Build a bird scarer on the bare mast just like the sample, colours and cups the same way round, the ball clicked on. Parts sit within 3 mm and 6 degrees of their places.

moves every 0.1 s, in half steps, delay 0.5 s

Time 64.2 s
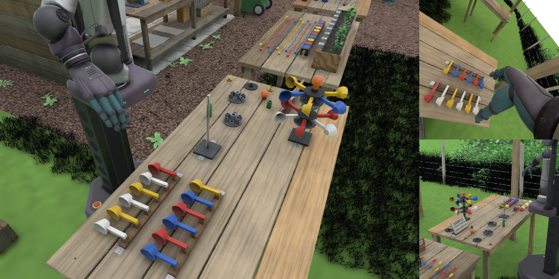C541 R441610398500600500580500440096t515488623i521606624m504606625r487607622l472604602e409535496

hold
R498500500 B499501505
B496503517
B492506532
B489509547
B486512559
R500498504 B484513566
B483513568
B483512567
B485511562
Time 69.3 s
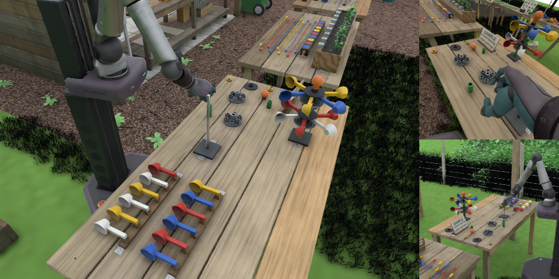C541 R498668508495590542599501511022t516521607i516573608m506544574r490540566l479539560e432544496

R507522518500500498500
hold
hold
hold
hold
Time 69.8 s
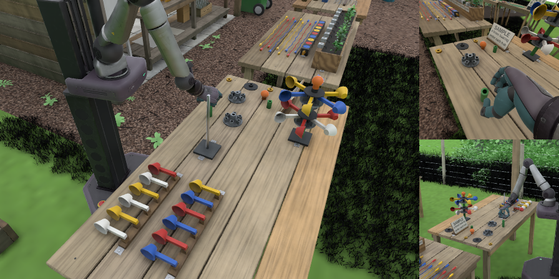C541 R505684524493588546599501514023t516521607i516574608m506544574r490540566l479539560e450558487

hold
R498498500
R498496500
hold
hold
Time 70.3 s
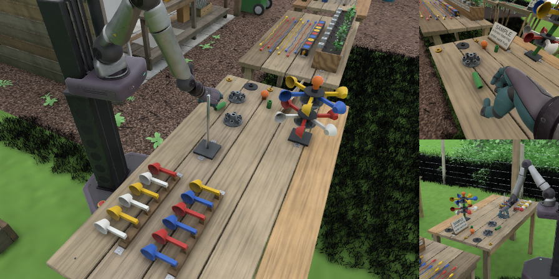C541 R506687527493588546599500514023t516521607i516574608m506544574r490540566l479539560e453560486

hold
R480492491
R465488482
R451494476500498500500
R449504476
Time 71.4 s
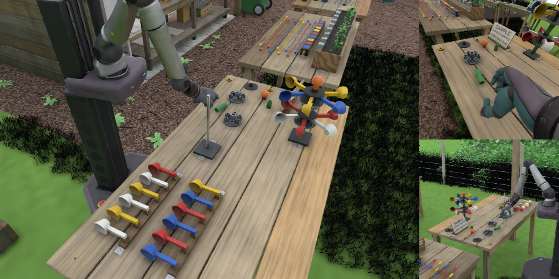C541 R500686524493588546599500515023t516521607i516574608m506544574r490540566l479539560e450558485

R492492492502486500500
R486490489500470500500
R479490489500456500500
R467496486500442500500
R461502484500438500500
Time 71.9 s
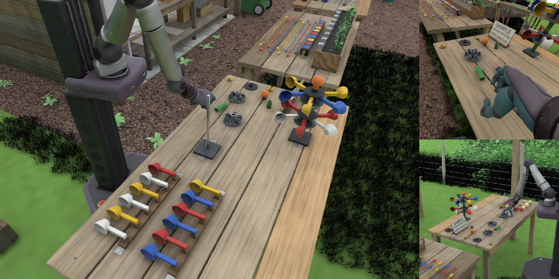C541 R498686522493588546599500515023t516521607i516574608m506544574r490540566l479539560e449559484

R465508484500444502500
R475510489500456502500
R486508495500472502500
hold
hold
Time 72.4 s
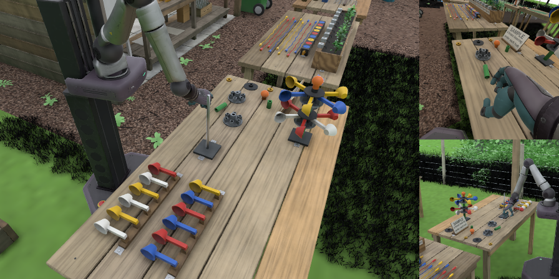C541 R494685520481588543591499540023t516521607i516574608m506544574r490540566l479539560e449558484

hold
hold
hold
hold
hold
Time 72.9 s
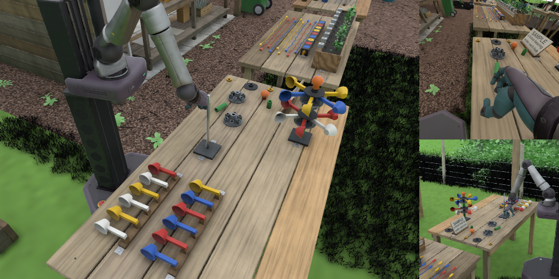C541 R489687518471588537579500562023t516521607i516574608m506544574r490540566l479539560e453561485

hold
hold
B496501500
B484504500
B471507500
B465508500
B471507500
B485504500
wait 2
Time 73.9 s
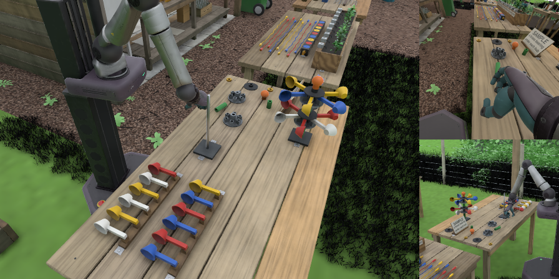C541 R488687519470588537579500562023t516521607i516574608m506544574r490540566l479539560e451561486

R502500498
hold
hold
hold
hold
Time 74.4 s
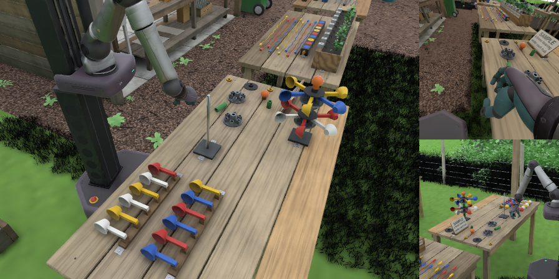C541 R476686525471588537579500562023t516521607i516574608m506544574r490540566l479539560e440561492

R506486500496490496500
R514472501492480494500
R524466503489464487500
R532468508485450481500
R537480512483440475500
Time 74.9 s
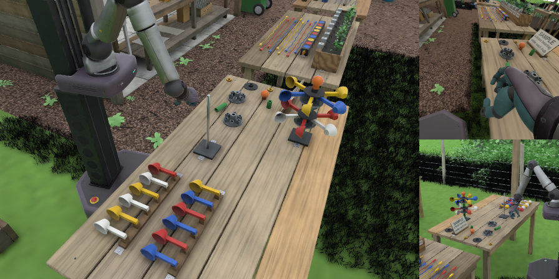C541 R477687525470588537579500562023t516521607i516574608m506544574r490540566l479539560e440561492

R541490516483434471500
R543502518485432469500
R543508520488432467500
R545514520492432468500
R547520520494432466500e539530512
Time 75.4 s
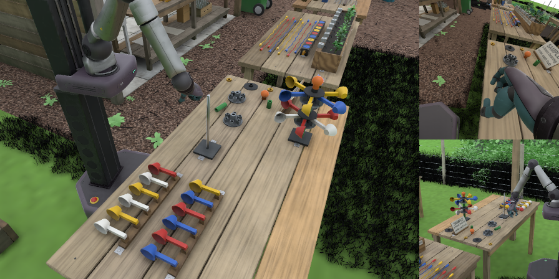C541 R481682525471592525564499577023t516521607i516574608m506544574r490540566l479539560e440558496

R549524520498430466500
R551526522502430466500
R551528522506432466500
R553528521508432466500
R553530521512432467500
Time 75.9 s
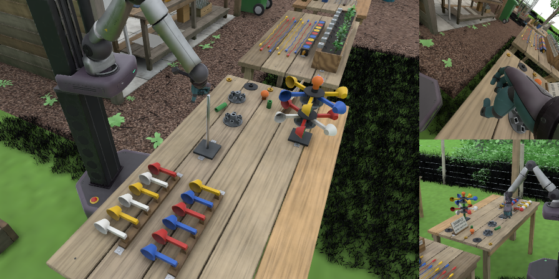C541 R490683528484598506525498597023t516521607i516574608m506544574r490540566l479539560e445561500

R555532521514432469500
R555536521517434471500
R555536519519436475500
R545534516517448479500e542576500
R535528512513460485500e534562506
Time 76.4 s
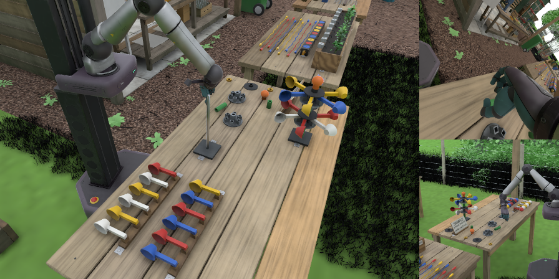C541 R503689532508600505471497596023t516521607i516574608m506544574r490540566l479539560e454569500

R520518507508476490500e522540507
hold
hold
R498500500
R498500500
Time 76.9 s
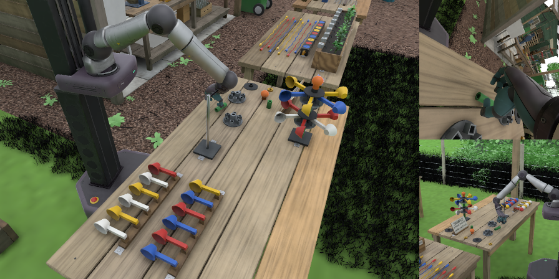C541 R514696537520595523432496573023t516521607i516574608m506544574r490540566l479539560e463584498

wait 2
R504510498500502500500t500501499i500499499
R510520498t501503499i501497499m500500499r500500499l500500499
R510532500502502498500t501500500i500499500m500500501r500500501l501500500
R508534502t500503500i500497500m500500499r500500499l500500499
R502532502t500503500i500496500m500500501r500500501l500500501
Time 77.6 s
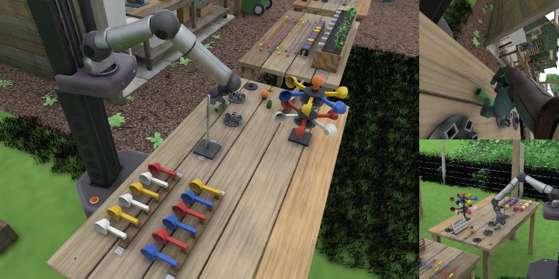C541 R516698538521594528426496568023t516521607i516574608m506544574r490540566l479539560e465589499

R500524502t501511500i502488500
Rt501510500
Rt501508500i501495500
Rt500499500i500499499
Rt500497498i500496497m500500498r500500498l501500498
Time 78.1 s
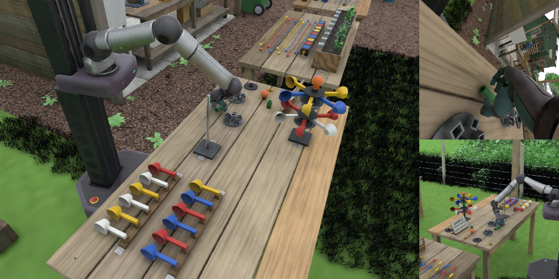C541 R518703538521594528427496568019t517523606i517571608m506544574r490540566l479539559e467593499

Rt500500497i501493496m500500497r500500497l501500497
R498498502t500503498i501493497m500500497
R491492516t501506498i501493498m500500497r500500497l501500497
R485486529t500506498m500500497r500500497
R482482539500502500500t500503498i501494498m500500497r500500497l501500497
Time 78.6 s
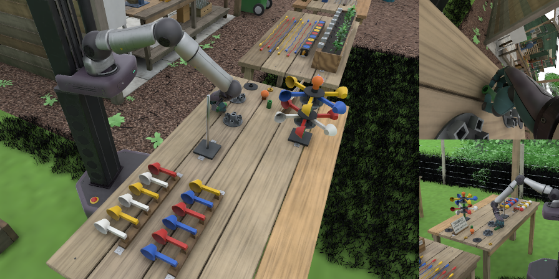C541 R518705538522593528427496568009t517530607i518564608m506544575r490540566l478539560e468595499

R482482537498504502500t499500499i501496498m500500497r500500497
R487484525494512506500m500500497r500500497l500500498
R491484514490522510500m500500497r500501498l500501499
R494480502485536517500m500501498
R496470494483548523500
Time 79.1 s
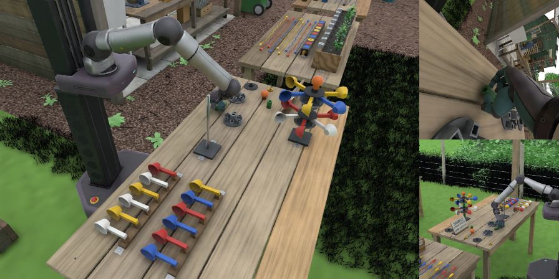C541 R517704541522593528427496568009t518529606i518562608m506544570r490540562l479539556e467594499

R497460486481556529500t500503499i501495499r499501499l500501499
R497450480480560533500
R497444474482562535500e483452525
R498438468486564537500e481456521
R498434462490564538500
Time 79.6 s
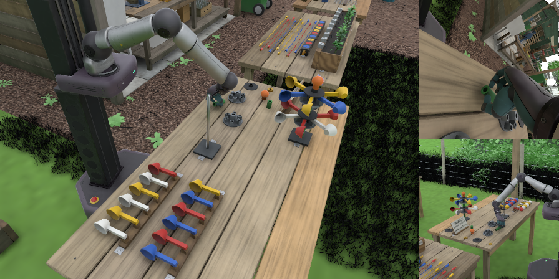C541 R515701545519596519438496578010t518528606i518562607m506544565r491541559l479540553e466589502

R498428458494564540500
R498424452498564540500
R497422448502562540500
R497420442504562540500
R495416438508562540500
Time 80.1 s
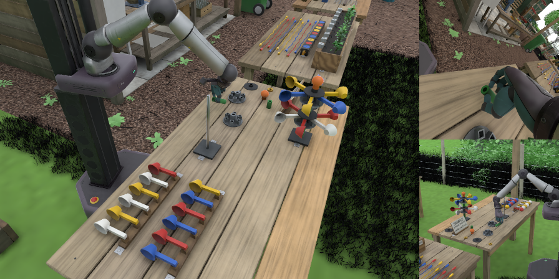C541 R514691540499600503478497597009t518529607i519562609m506545565r490541558l479541552e463579507

R495414434512564539500
R493410430514564537500
R492408426518562535500
R492406422522562533500
R490406415525562531500e460476466
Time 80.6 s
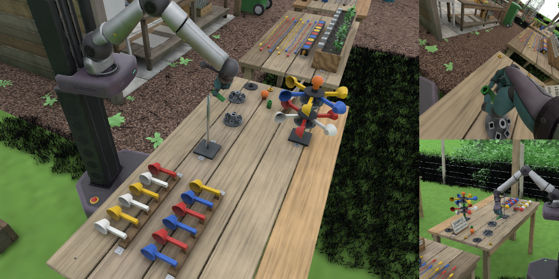C541 R513675530473596509523498597009t518529607i519562609m506545565r490541558l479541552e457572506

R488404409527562529500e458476466
R487404403531562528500e454476464
R485404399533564524500e450478462
R481408393535564522500e448480459
R479412387537564518500e446482459
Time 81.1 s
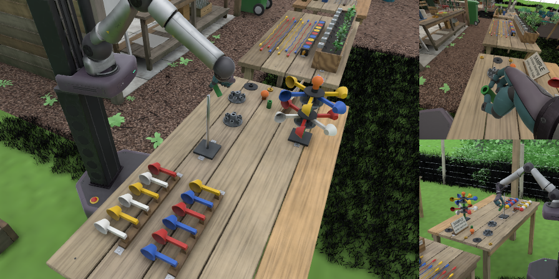C541 R511656516459584536564498577009t518529607i519562609m506545565r490541558l479541552e450566499

R478418383539562514500
R478428379540562510500
R476444379538560506500
R476460385536558504500r500501500
R478480409530548501500
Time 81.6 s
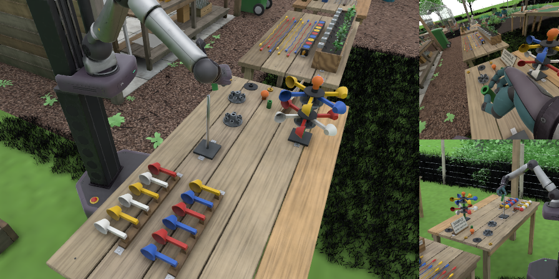C541 R509636497470565570592499540009t518529607i519562609m506545565r490541558l479541552e439561492

R483496437524536499500
R490504467514522499500t499501498
hold
hold
hold
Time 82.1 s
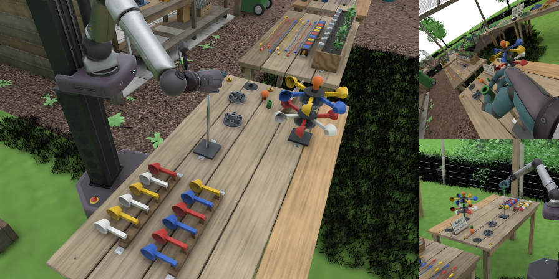C541 R506623475499544590600500502009t518529607i519562609m506545565r490541558l479541552e429559483

hold
hold
hold
R498500504
hold
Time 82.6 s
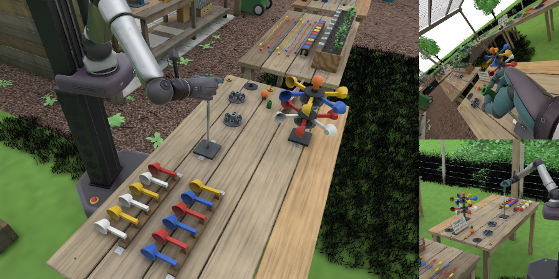C541 R505623467514534593599500485009t517529606i519562609m506545565r490542558l479541552e425559480

hold
R500498504
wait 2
R498498502
R498498500506500500500
R498498498518500501500
R498498496528500501500
R498498494536500502500
R498496494534500502500
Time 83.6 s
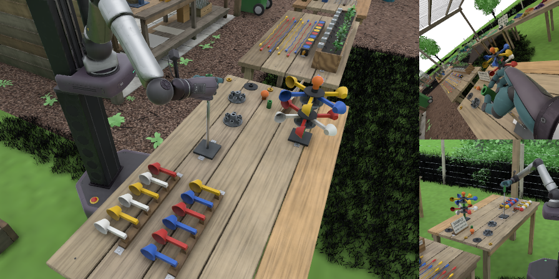C541 R505623468514534593599500485009t517529606i519562609m506545565r490542558l479541552e426559480

R498498496528500501500
R498498498518500501500
hold
R498498502
hold
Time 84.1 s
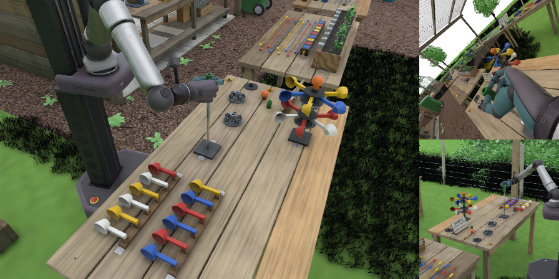C541 R505622467514520597599503485009t517529606i519562609m506545565r490542558l479541552e426562477

hold
R498500502
R498504504
R498508504t500502500i500495497
R498512504
R498514502
R498514502
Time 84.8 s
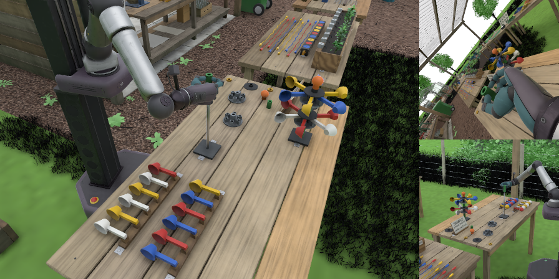C541 R505622466514510599599505486009t517529606i519562609m506545565r490542558l479541552e426565473

R498514502e510508500
R498512502
R498512502
R498514502t501502497
R498514502
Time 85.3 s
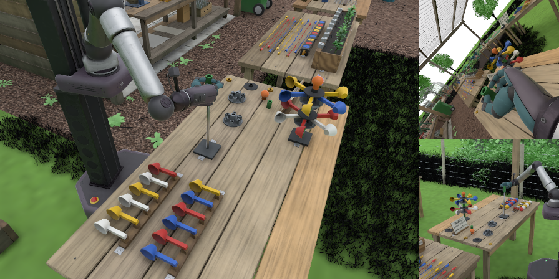C541 R505624467514510599599505486009t517529608i518561608m506545565r490542558l479541552e427566473

R498514502
Rt501503498
R498504502t501504498i501494497m500500499r500501499
Rt500502498i501495498
hold
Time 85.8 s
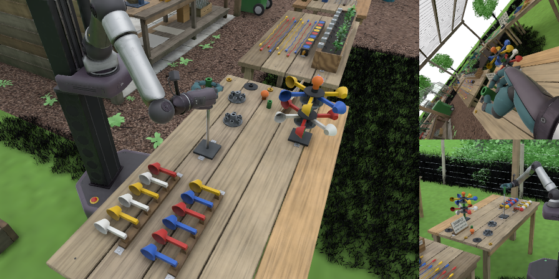C541 R505627467514510599599505486009t517529608i518561608m506545565r490542558l479541552e428567473

hold
R498514502m500500501r500499500
R498530502
R498558502498500500500
R498582502494500502500
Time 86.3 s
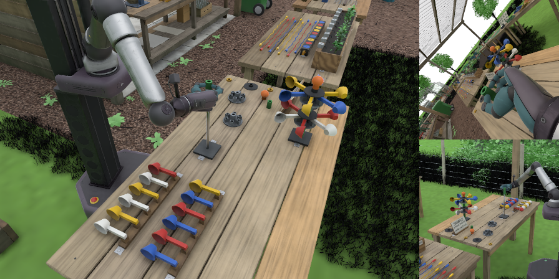C541 R505629467514510599599505486009t518529607i518562608m506545565r490543557l479541552e429569472

R498604502484500503500
R498620502474500503500t500503498i501494497m500500499
R498628504468500504500i501493497r500501499e533544490
R498630504464500504500t500504498m500500498l500501499e534544494
R498632504464500504500t499505497i501492496e534544496
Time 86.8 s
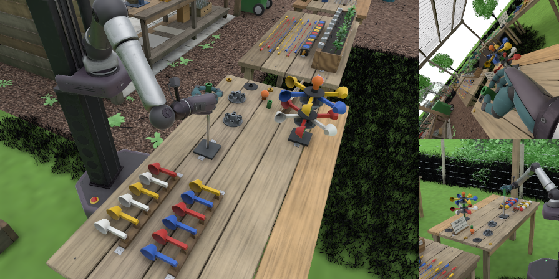C541 R505633467514510599599505486009t518529607i518562608m506545565r490542558l479541552e430571470

R500632504464500504500t500506497i502491496e532546496
R498632504464500504500t500506496i502491495r500500499e532546498
R500626504464500504500
R498600504474500505500
R498568504t499504498i501493497
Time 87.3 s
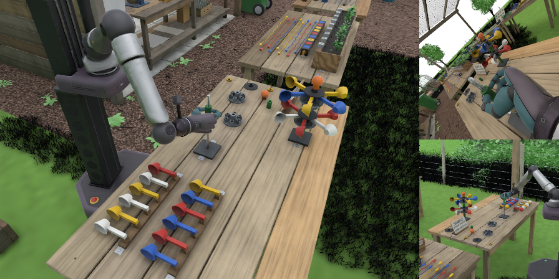C541 R505658466513526596599505485009t518529607i518562608m506545564r490543557l479541552e435580467

R498538504t499502499i500497499
R500520504t500499500i500501500
R500508504t500496500i500503500
Rt500494500i500506500
Rt499490501i499512500m500499505r500500503l501498502
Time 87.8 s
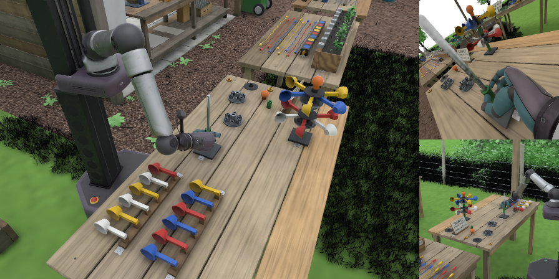C541 R505685466512548587599504484009t518529607i518562608m506545563r490543556l478542551e441590466

Rt499494500i499509500m500500506r500499504l501497503
Rt499497499m500500506r500498507l500498505
Ri499501500m500500506
Rr499501503l500499503
R498496498m500500503r500500502l500500502
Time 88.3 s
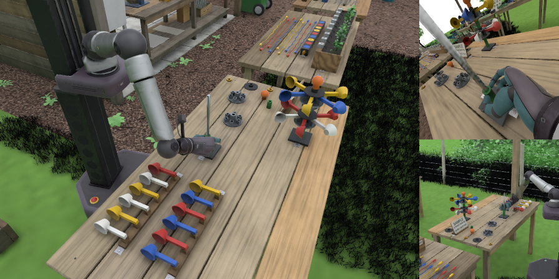C541 R505690467512551585599505484014t518526607i518565608m506545563r490543556l478542551e442593465

R497488488m500500502r500500502
R491476474r500499502l501500502
R478464465
R462456466
R439456483498500500500
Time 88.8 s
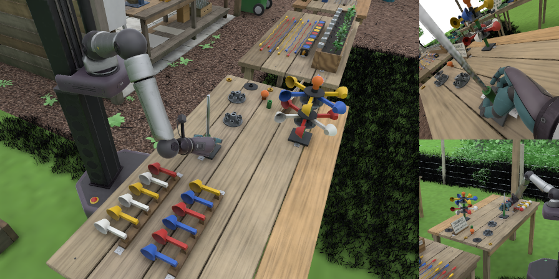C541 R505690467512551585599505484024t517520607i517573608m506544572r490541563l478539557e442593465

R424460508t499497500i499504499
R418468540496498500500
R425474564494496500500t499497500e479436525
R443482593494496500500i500501500e490438538
R464488614492494500500
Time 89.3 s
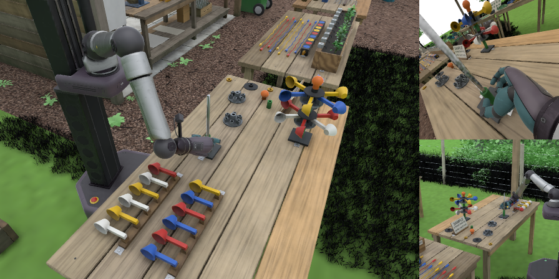C541 R502686462512551585599505484024t517520607i517573608m506544574r490541566l479539559e440590464

R488494632490494500500
R505498638490492502500
R521500641488492501500
R533504640488492501500
R541504638488492499500e533476558
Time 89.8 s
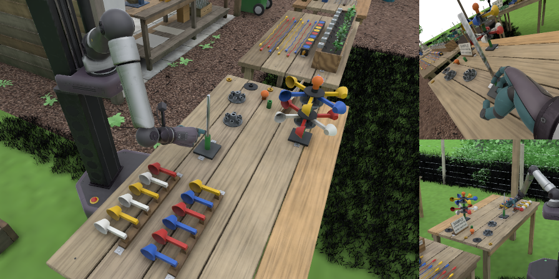C541 R488680469511553584599504484029t516517607i516577607m506544574r490541566l479538559e434578468

R546506636488492499500
R550508637488492499500
R552508635486492499500
R554510633486492499500
R554510633486492499500
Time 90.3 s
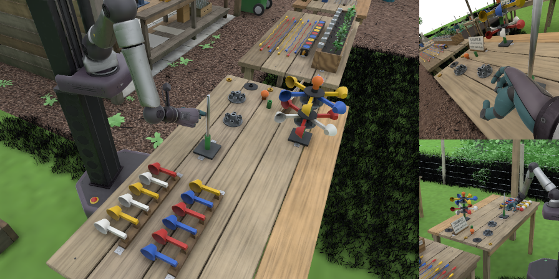C541 R489680497507560580599504489029t516516607i516577607m506544574r490541566l479538559e436568478

R556512633486494499500
R556512633486494499500
R556512631486492499500
R556512631486492499500
R556514631484492497500
